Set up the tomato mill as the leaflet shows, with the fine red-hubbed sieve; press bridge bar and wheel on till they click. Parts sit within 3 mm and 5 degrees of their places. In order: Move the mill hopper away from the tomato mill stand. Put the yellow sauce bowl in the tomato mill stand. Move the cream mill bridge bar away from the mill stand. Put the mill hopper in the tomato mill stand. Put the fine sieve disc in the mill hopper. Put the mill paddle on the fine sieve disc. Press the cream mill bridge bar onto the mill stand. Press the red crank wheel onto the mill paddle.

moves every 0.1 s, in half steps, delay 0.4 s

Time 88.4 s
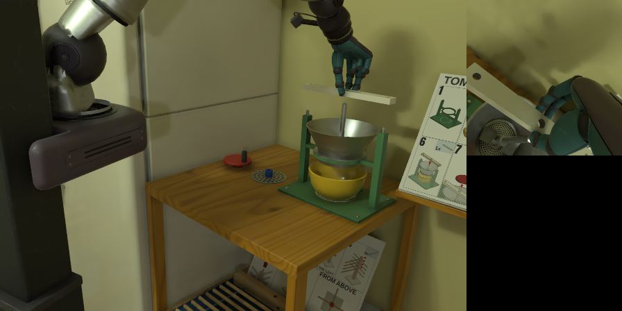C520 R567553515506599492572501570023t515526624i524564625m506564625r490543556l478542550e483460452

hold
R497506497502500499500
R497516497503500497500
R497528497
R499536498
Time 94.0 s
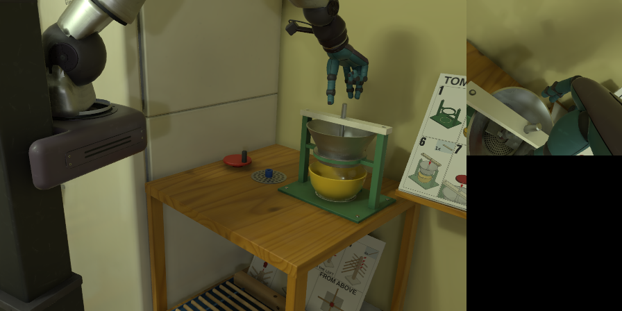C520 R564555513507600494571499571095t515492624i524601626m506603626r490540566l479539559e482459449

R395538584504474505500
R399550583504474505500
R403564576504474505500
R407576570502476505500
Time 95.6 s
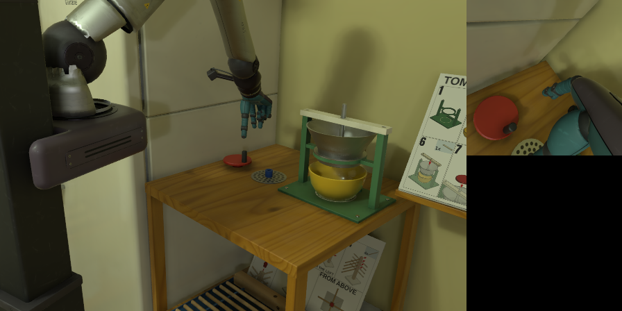C520 R509592559500600501537499593096t515488623i524602626m506606625r490540566l479539559e483470483

R496502502
hold
hold
hold
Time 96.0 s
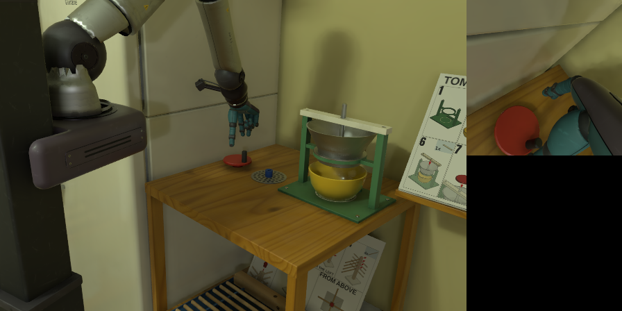C520 R502600565500600501537499593096t515488623i524602626m506606625r490540566l479539559e478474494

hold
R501498497
hold
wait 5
R500512496500498500500
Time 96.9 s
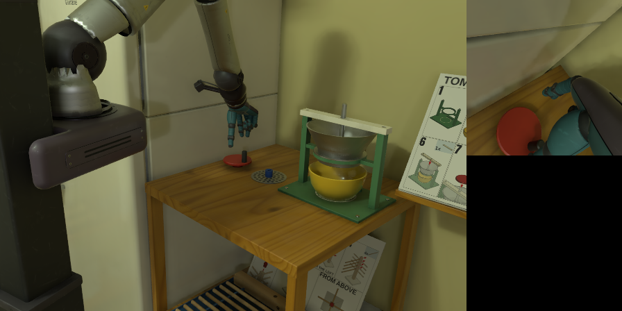C520 R502600566500600501537499593096t515488623i524602626m506606625r490540566l479539559e478474494

R499526494500496500500
R499546494
R498562496
R498564496
R498562496
R498548496
R499538498
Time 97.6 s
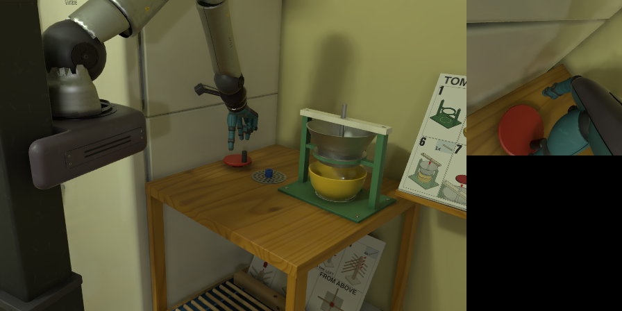C520 R502604565500600501536499593096t515488623i524602626m506606625r490540566l479539559e480477495

R499522498
R499512498
hold
Rt500510501i500498500m500495500
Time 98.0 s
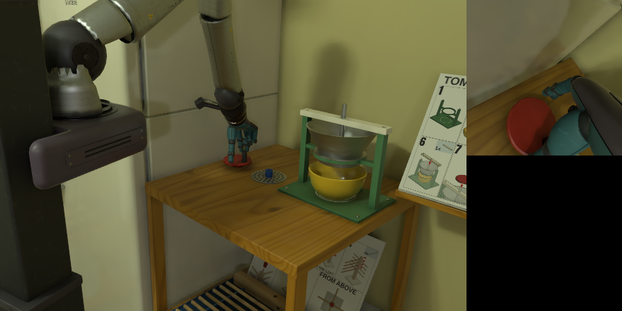C520 R502614565500600501536499593096t515488623i524602626m506606625r490540566l479539559e482484498

Ri500498500
Rt500508501i500499499m500495500
Rt500501500i500506498m500495500
Rm500495500
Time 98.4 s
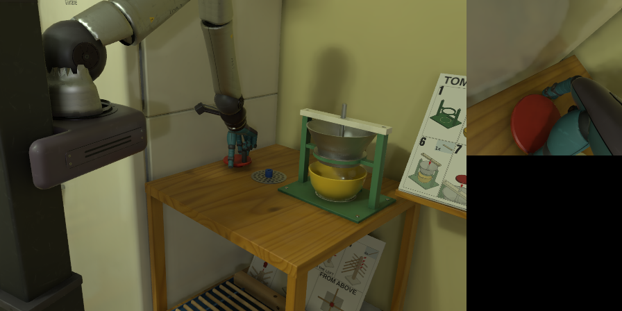C520 R501617565500600501536499593096t515488623i524602626m506606625r490540566l479539559e483486500

Rm500495500
Rm500495500
Rt500506501i500503499m500498500
Rt500512502i500501500m500497501r500500498l500500499
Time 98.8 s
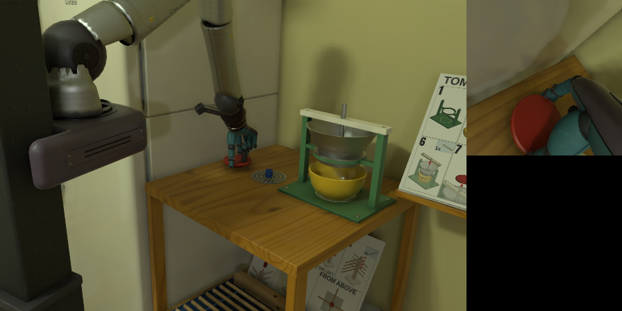C520 R501617565500600501536499593089t515495624i523598627m506600625r490540566l479539559e483486500

Rt500517502i500498501m500495501r500500497l500500497
R499496498m500492500l501500497
R499484498t499512501i500496501m500490500r500500497
R499468498r500500497l501501498
R499456498l500500498
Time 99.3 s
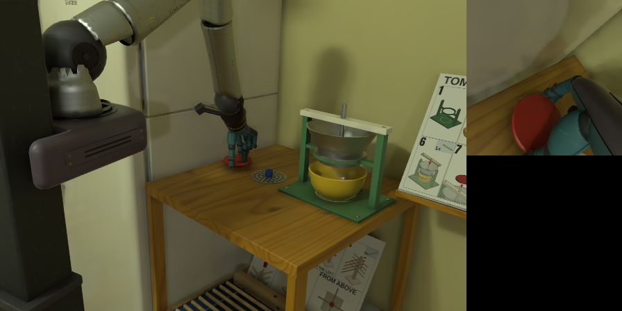C520 R501617565500600501536499593086t515498625i523600626m506598625r490540565l479540559e483486500

R499454498r500500497l500500498
R498466496
Rr500501497l500501498
R499492498
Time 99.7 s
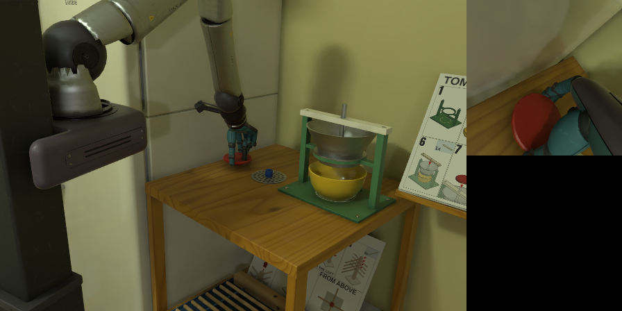C520 R502614565500600501536499593084t515499625i523599626m506598625r490540561l479540555e482485499

hold
Rr500501499l500501498
hold
R501496497
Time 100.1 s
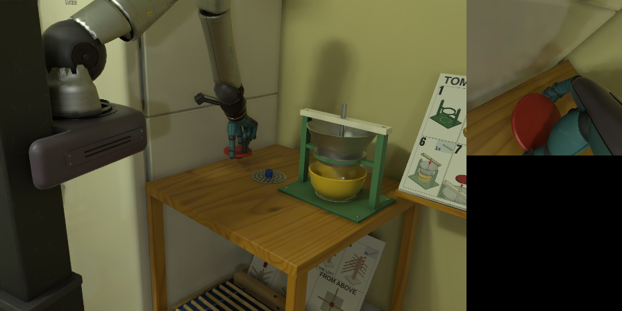C520 R501609565500600501536499593084t515499625i523599626m506598625r490541558l478541553e481481497

R506486493r500501499
R515472489
R528450479500502500500
R540430471
R552410466500504500500
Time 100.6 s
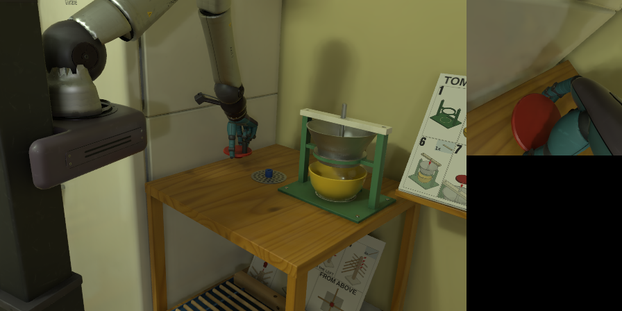C520 R502609565500600501536499593084t515499625i523599626m506598625r490542557l478542551e481480497

R562396461
R566388457499504498500
R568384456
R568384456
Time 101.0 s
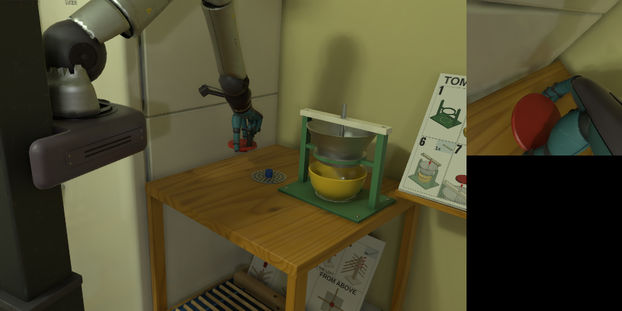C520 R506601562500600501537499593084t515499625i523599626m506598625r490542556l478542550e482476491

R568384456
R569384454
R572386450
R573394443500498500500e510492401
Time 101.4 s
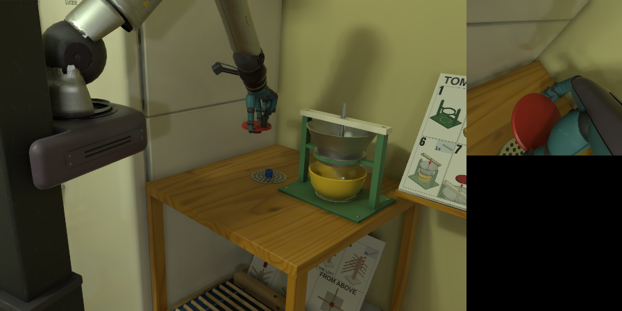C520 R516584556501600500538499592084t515499625i523599626m506598625r490542556l478542550e484468477

R579402436502496499500
R585418425501494497500
R589434414499494498500
R592454406500492500500
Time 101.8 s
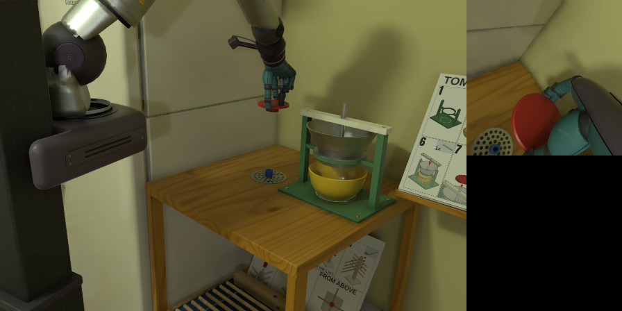C520 R527566549502600500538499592084t515499625i523599626m506598625r490542556l478542550e485463461

R595468403500492500500
R595482398500492500500
R593488399500492500500
R585494405500492500500
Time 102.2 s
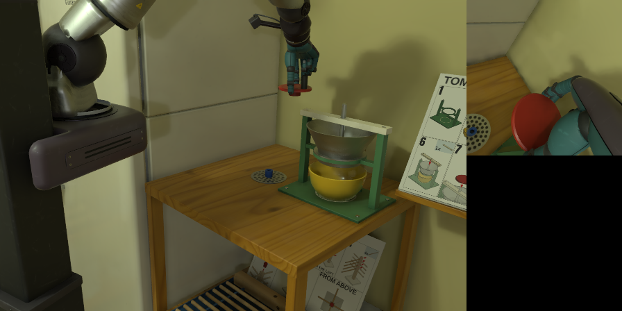C520 R541554537503600500536499593084t515499625i523599626m506598625r490542556l478542550e487463446

R574498416500492500500
R558500434501492497500
R541502451
R523500472i500495501
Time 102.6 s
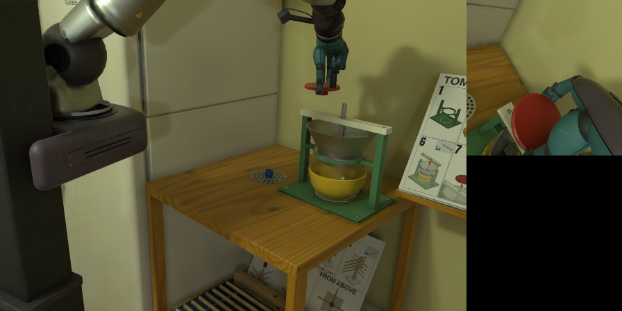C520 R556551522502600500531499595084t515499625i523599626m506598625r490542556l478542550e491469434

R509500485
hold
hold
R497498499
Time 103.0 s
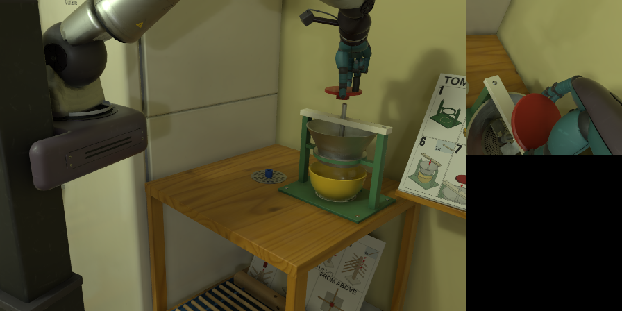C520 R565551511503600501528498596084t515499625i523599626m506598625r490542556l478542550e495476428

hold
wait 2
R496496500
R494496501
hold
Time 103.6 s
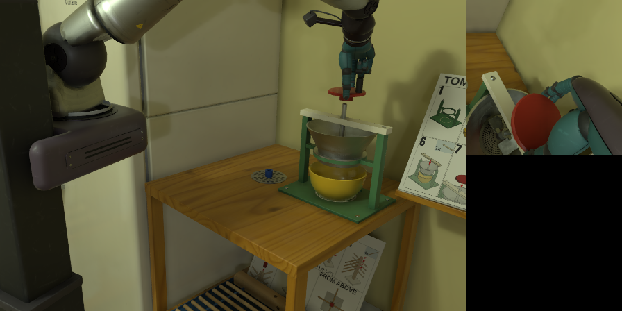C520 R567551510503600501528498596084t515499625i523599626m506598626r490542556l478542550e495477427

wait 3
R495504498503500501500
R495510498503500503500
R495518498
R497520497
R497522499
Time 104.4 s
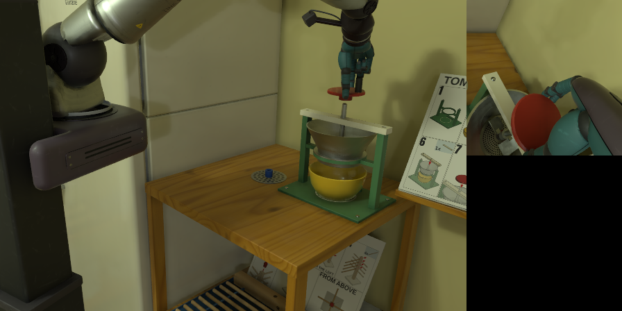C520 R566551511503600501528498596084t515499625i523599626m506598626r490542556l478542550e495476427

R497518499
R496512500
hold
hold
